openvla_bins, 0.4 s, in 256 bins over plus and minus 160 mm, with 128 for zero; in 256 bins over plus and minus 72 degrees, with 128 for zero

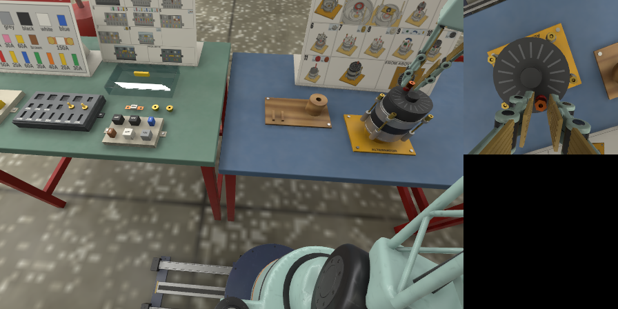R 563 -229 641, 0 52 86, -84 -47 29, 23. Base. Camera 1443, 0 -53 -85

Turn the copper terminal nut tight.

128 128 128 128 95 74 33 128 128 128
